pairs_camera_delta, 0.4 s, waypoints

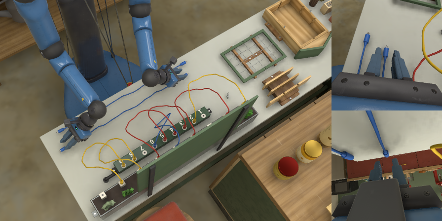R -420 139 1618, -66 64 40, 58 77 -28, 26. L 71 -167 1768, 60 -15 79, 56 78 -28, 26. Base. Camera 1620, 6 -37 -93

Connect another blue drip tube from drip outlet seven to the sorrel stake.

R: position x=-12 y=+18 z=+19 rotation rx=-0.1 ry=+0.0 rz=-0.1 | L: position x=+10 y=+3 z=+28 rotation rx=+0.0 ry=+0.1 rz=+0.0 | base forward=+0 left=+0 turn_left=+0.0
